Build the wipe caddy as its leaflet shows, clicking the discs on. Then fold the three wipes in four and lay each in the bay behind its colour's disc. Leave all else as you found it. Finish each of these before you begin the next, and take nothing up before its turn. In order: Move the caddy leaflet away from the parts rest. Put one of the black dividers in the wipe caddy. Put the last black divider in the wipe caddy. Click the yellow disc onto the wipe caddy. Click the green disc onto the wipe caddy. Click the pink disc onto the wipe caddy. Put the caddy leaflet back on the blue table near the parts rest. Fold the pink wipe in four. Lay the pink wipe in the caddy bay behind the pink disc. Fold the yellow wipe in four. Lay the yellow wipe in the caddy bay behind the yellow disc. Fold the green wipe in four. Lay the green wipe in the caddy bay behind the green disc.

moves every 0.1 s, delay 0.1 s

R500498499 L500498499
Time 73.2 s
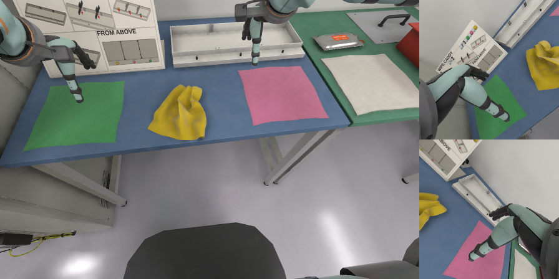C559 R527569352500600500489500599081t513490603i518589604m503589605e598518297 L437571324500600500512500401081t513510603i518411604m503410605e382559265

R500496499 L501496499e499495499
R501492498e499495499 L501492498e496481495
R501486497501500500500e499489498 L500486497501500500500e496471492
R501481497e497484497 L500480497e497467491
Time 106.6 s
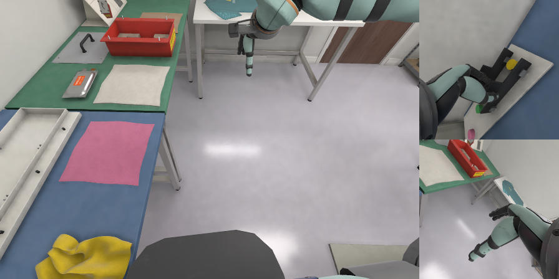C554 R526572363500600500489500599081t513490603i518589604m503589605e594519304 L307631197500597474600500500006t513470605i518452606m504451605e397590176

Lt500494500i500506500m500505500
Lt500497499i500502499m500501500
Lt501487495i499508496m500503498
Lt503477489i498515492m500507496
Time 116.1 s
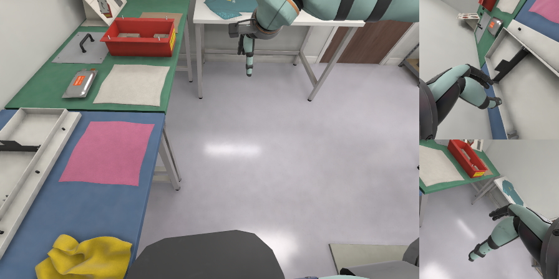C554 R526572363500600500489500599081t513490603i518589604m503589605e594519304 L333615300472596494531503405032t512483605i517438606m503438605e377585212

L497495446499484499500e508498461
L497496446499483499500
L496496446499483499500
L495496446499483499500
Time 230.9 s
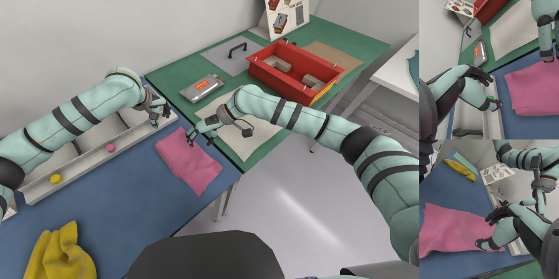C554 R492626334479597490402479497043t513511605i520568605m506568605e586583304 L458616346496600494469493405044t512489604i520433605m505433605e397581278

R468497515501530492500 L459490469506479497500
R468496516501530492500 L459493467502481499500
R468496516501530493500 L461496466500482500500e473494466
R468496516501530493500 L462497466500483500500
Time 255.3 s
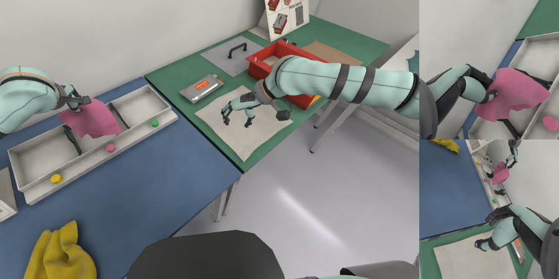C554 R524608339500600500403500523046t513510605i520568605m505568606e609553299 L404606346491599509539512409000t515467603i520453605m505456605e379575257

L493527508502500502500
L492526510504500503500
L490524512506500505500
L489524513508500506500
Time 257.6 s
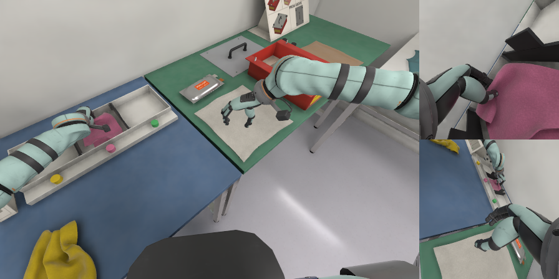C554 R524608339500600500403500523046t513510605i520568605m505568606e609553299 L390638362477594525536532412000t515467603i520453605m505456605e388590260

Lt498514501i500488500m501485500
Lt498515502i500486500m500484501
Lm500490501
Li500495500
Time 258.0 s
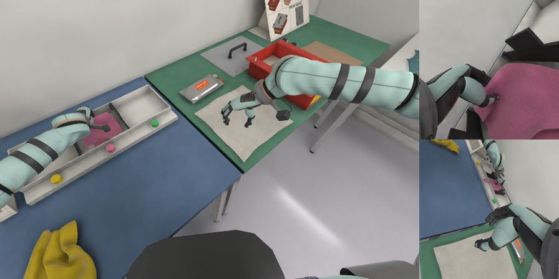C554 R524608339500600500403500523046t513510605i520568605m505568606e609553299 L390638362477594525536532412025t513479604i520442605m505441605e388590260

Lt500502500
hold
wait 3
L501497499
R499499496 L502487498e496493502
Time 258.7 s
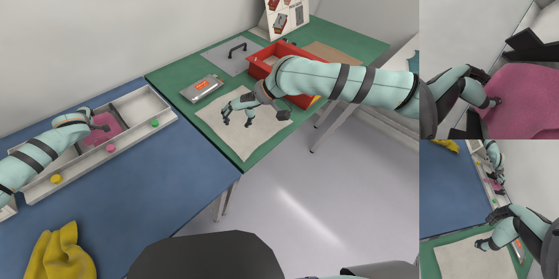C554 R524608339500600500403500523046t513510605i520568605m505568606e609553299 L390638362477594525536532412031t513482605i520439605m505439605e388590260

R497500492 L503475496
R496500488 L505468494499501500500
R496500486 L508466490498503499500
R494501483 L517468480494509497500
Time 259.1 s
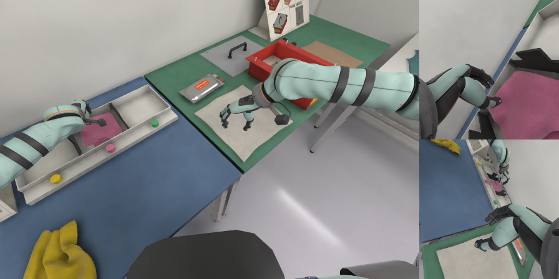C554 R522608335500600500403500523046t513510605i520568605m505568606e610553299 L393625360478594525534531411031t513482605i520439605m505439605e384584258

R493501481 L525472470490514495500
R493501480500501500500 L529475465488517494500
R492502479 L531475464488518493500e483468488
R492502479 L533477465488521494500
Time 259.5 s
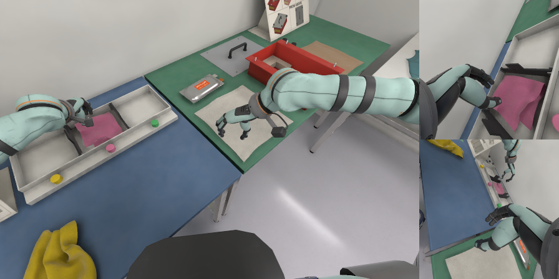C554 R519610326500600500403500524046t513510605i520568605m505568606e610554299 L405614346491599514513515402031t513482605i520439605m505439605e376572252

R493502480 L535480466488523495500
R493502480 L537484469491526496500
R493501480500501500500 L538488473494529497500
R492501480 L538493478496531498500
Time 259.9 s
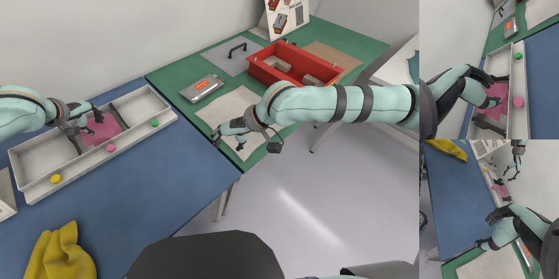C554 R515611317500600500403500525046t513510605i520568605m505568606e609555299 L423608331498600502469502405031t513482605i520439605m505439605e372563249

R492502480 L537496482498531499500
R493503479 L536498483499530500500
R493502480 L536499484499530500500
R493501482 L536499485499531499500
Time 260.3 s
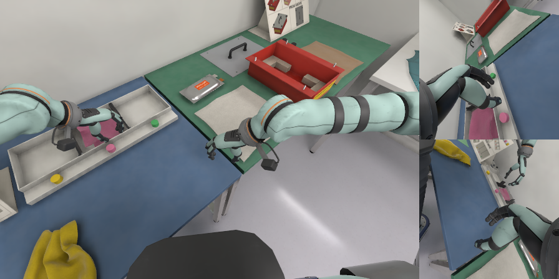C554 R512612309500600500403500525046t513510605i520568605m505568606e607558300 L437607325498600501434500425031t513482605i520439605m505439605e374564252

R494501483 L536498485499531499500
R495501485500501500500 L535499485499530499500
R496500486 L535499485499530499500
R497500489 L534499485499529500500
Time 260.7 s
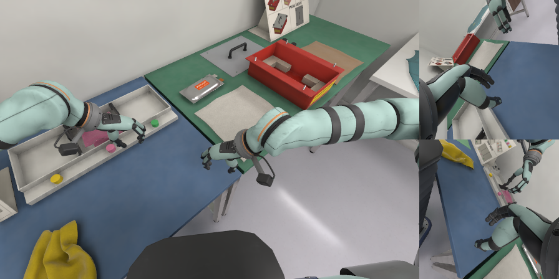C554 R509613302500600500403500526046t513510605i520568605m505568606e605561302 L455607318499600501405500468031t513482605i520439605m505439605e379568261

R497500491 L530498487499526500500
R497500493 L522498490499519500500
R498500494 L515499493499512500500e511508512
L508499496500506499500
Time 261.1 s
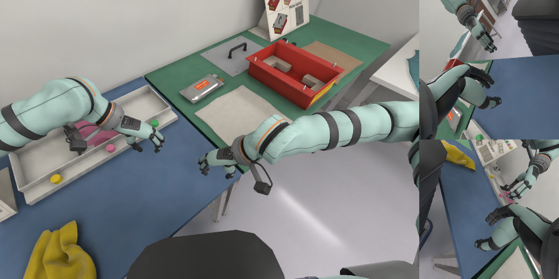C554 R508614299500600500403500526046t513510605i520568605m505568606e603563302 L463607314499600500400499493031t513482605i520439605m505439605e384571269

hold
L500498499500500500500
hold
L500499499
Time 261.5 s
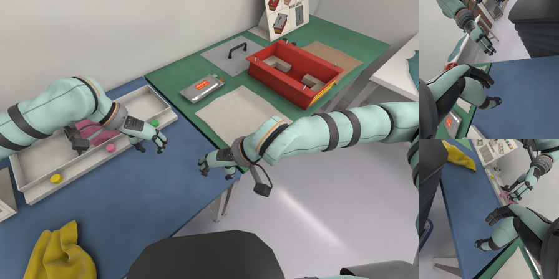C554 R508614300500600500403500526046t513510605i520568605m505568606e604563302 L463607314500600500400500493031t513482605i520439605m505439605e385572269

hold
R501498499
L500499499
hold
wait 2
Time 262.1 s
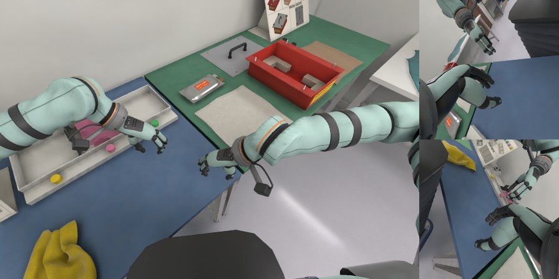C554 R508614300500600500403500526046t513510605i520568605m505568606e604563302 L463608314500600500400500493031t513482605i520439605m505439605e385572269

B500501504
B500503512
R500499499 B500506520
B499508528
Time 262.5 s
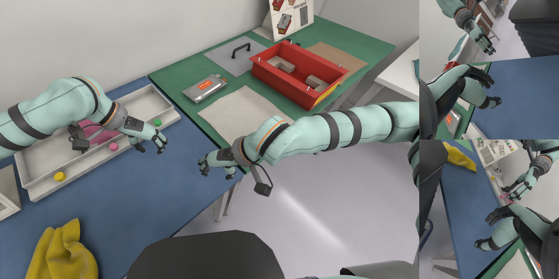C554 R508614300500600500403500526046t513510605i520568605m505568606e603563302 L463607314499600500400499493031t513482605i520439605m505439605e384572269

B499510535
B499512543
B499513550
B499515556
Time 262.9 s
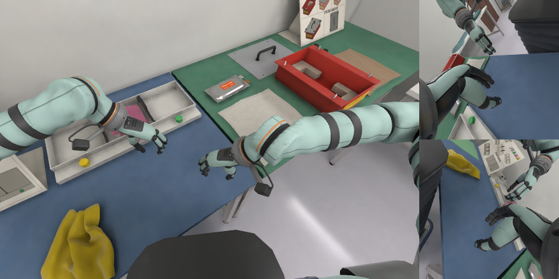C554 R508614300500600500403500526046t513510605i520568605m505568606e606563300 L463607314500600500400500493031t513482605i520439605m505439605e386572272

B499517562
B498519567
L499499498 B498520571
B498520575
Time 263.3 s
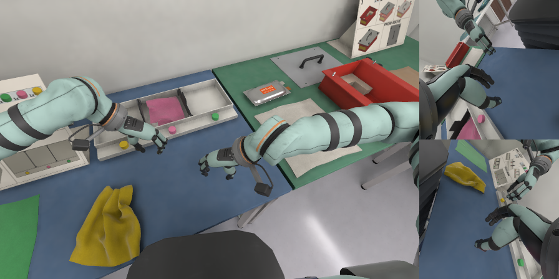C554 R508614299500600500403500526046t513510605i520568605m505568606e604563302 L463608314500600500400500493031t513482605i520439605m505439605e384572268

B498521578
B498522580
B497522580
B497522581
